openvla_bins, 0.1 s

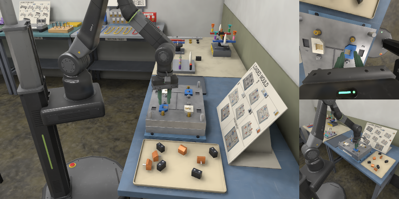R 67 8 1124, 1 87 49, -99 9 -13, 29. Base. Camera 687, -2 -87 -49

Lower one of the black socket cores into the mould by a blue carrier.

127 139 112 128 119 123 108 128 128 128
